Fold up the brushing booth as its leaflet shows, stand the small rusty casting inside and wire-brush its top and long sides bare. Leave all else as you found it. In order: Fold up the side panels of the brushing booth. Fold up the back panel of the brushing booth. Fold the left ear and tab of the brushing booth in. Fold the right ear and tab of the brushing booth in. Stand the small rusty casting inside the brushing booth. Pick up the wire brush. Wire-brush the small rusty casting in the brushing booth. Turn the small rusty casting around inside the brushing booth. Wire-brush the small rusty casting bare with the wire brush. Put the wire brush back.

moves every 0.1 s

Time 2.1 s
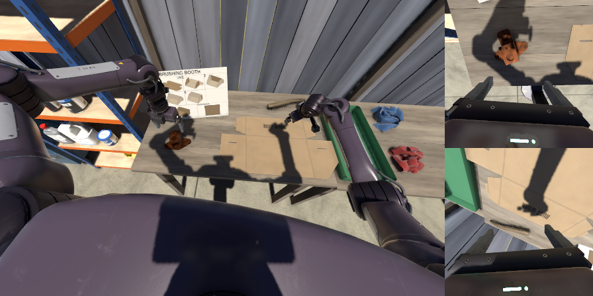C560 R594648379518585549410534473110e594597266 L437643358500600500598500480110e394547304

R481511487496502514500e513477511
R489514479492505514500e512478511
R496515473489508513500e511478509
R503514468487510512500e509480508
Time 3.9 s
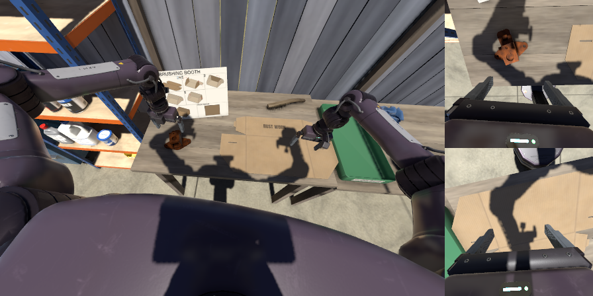C560 R599660342493600501402493520110e608575269 L437643358500600500598500480110e394547304

hold
R500499497
R500498497
hold
hold
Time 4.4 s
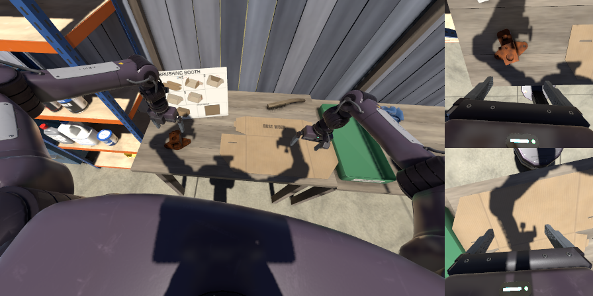C560 R599660342493600502402493520110e608575269 L437643358500600500598500480110e394547304

L501500497
L510505490500500499500
L520512482
L529517474500500498500
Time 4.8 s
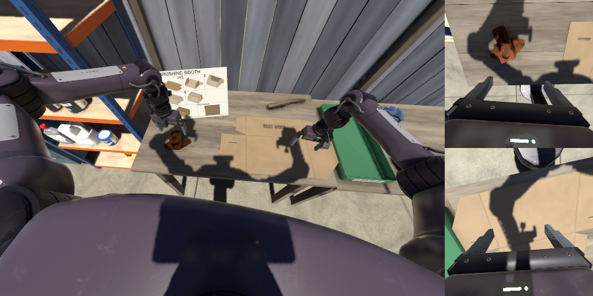C560 R599660342493600502402493520110e609575269 L442646354501600500598499480110e394548304

L535520469500500497500
L537522467500500497500
L536522469500501497500e513510510
L530518473499501498500e514510510
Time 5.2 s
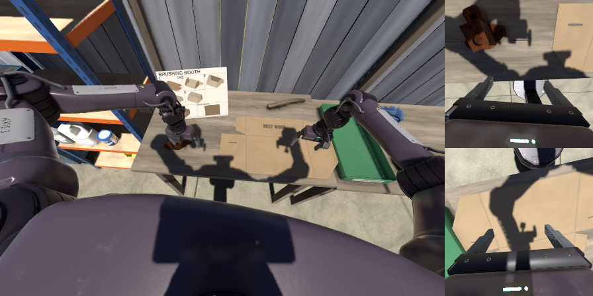C560 R599660342493600502402493520110e608575269 L457656341505600499598495480110e397553307

L523514479499500498500e511511507
L513508487e506505504
hold
hold
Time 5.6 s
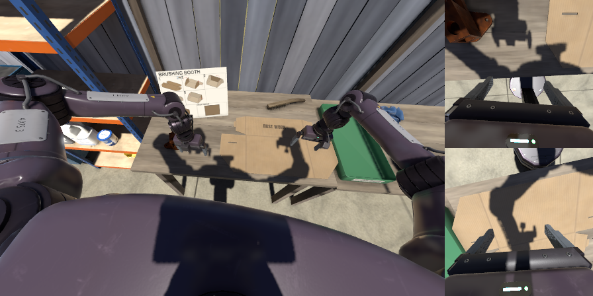C560 R599660342493600501402493520110e608575269 L464660335507600499598493480110e399556308

R499499498
hold
hold
hold
L499499498
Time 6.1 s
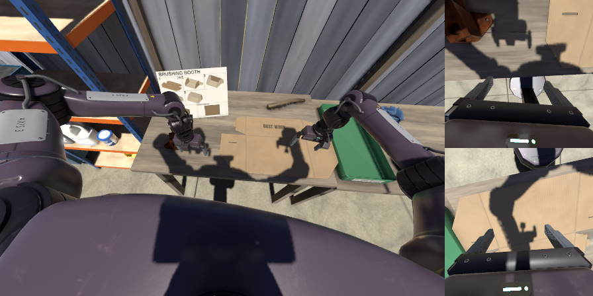C560 R599660342493600502402493520110e608575269 L464660335507600498598493480110e400556308

hold
L499499499
hold
L500499499
B502499500
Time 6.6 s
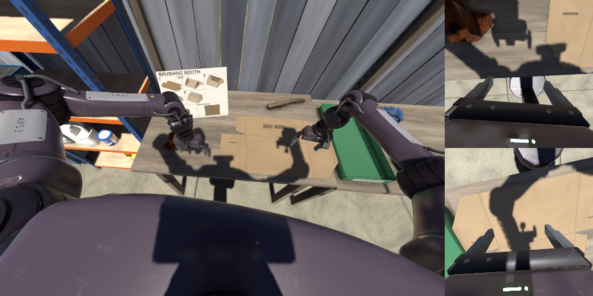C560 R599660342493600502402493520110e608575269 L464660335507600498598493480110e399556308

B506495502
B513490503
B520486505
B526482506
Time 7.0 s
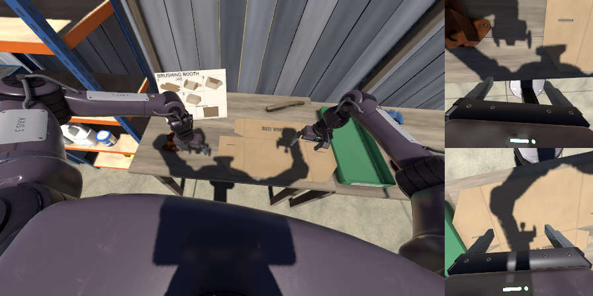C560 R600660343493600502402493520110e608575269 L464660336507600499598493480110e400556309

B532477508
B537474509
B540472510
B542470510
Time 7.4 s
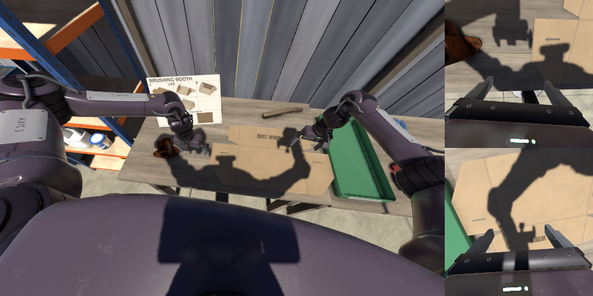C560 R599660342493600501402493520110e606575267 L464660335507600498598493480110e398556307

B544469511
B544469511
B544469511
B542470510
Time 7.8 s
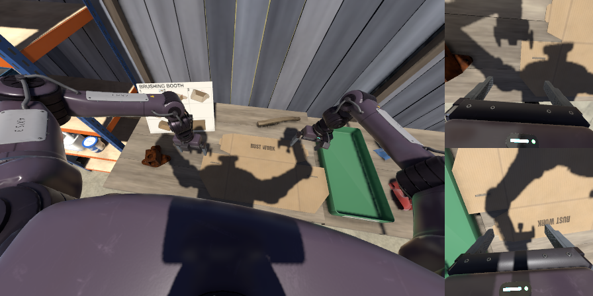C560 R599660342493600502402493520110e606575267 L464660335507600498598493480110e397556307

B540472509
B536474508
B531478508
B525482507
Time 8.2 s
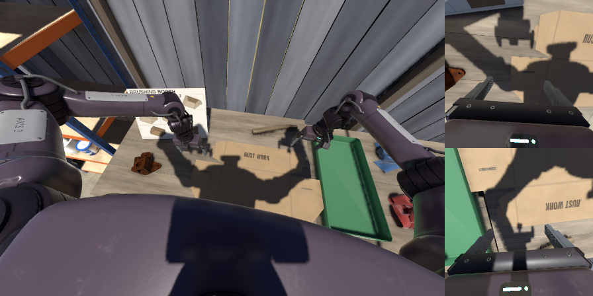C560 R598660341493600501402492520110e606575266 L463660335506600498598493480110e397555306

B519486505
B513490503
hold
hold
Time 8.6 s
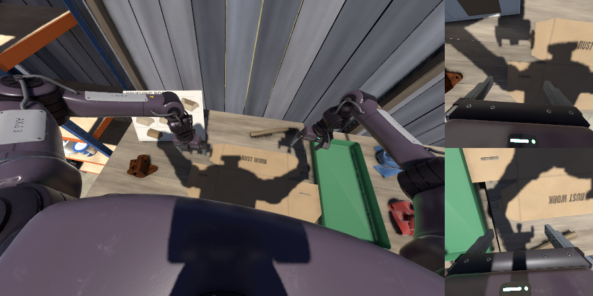C560 R598660341493600501402492520110e608575268 L463660334506600498598493480110e398555307

hold
hold
hold
hold
